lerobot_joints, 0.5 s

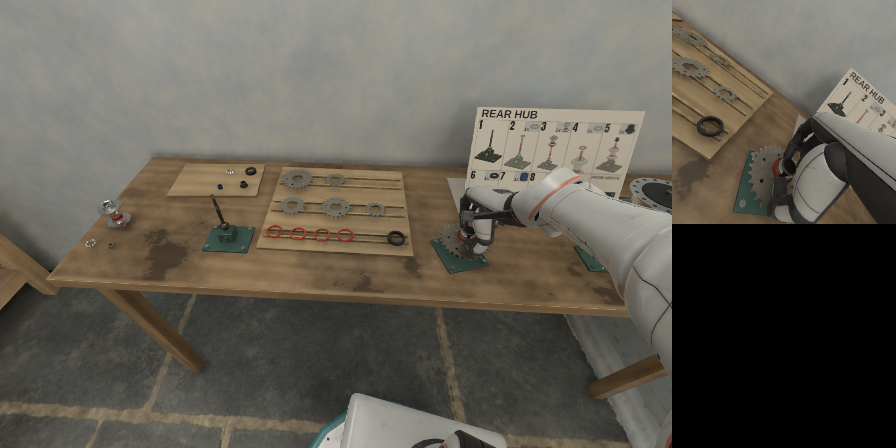R joints 10 -10 129 25 30 -54, 554 -14 66, 7 1 -100, 98 19 7, 21, tips 24 36 155, 25 93 157, 9 63 94, -14 59 84, -31 57 76. Torso joints 357. Base. Camera 18 177 604, 67 17 -72, 25 -97 0
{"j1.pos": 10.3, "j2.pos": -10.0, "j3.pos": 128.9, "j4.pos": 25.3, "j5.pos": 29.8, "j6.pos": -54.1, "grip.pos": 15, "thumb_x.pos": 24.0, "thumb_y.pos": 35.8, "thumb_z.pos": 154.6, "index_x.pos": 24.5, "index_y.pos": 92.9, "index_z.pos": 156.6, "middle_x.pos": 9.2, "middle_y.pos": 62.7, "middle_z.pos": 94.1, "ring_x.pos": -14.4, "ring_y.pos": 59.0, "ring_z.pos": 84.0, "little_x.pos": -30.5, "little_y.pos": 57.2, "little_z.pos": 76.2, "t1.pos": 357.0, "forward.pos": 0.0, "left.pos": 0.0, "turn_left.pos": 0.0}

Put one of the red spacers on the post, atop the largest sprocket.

{"j1.pos": 10.3, "j2.pos": -9.2, "j3.pos": 130.0, "j4.pos": 28.1, "j5.pos": 28.0, "j6.pos": -56.2, "grip.pos": 4, "thumb_x.pos": 23.6, "thumb_y.pos": 40.4, "thumb_z.pos": 153.5, "index_x.pos": 25.0, "index_y.pos": 87.4, "index_z.pos": 154.6, "middle_x.pos": 9.2, "middle_y.pos": 62.7, "middle_z.pos": 92.8, "ring_x.pos": -14.4, "ring_y.pos": 60.0, "ring_z.pos": 82.0, "little_x.pos": -30.0, "little_y.pos": 57.5, "little_z.pos": 75.9, "t1.pos": 357.0, "forward.pos": 0.0, "left.pos": -0.1, "turn_left.pos": 0.0}
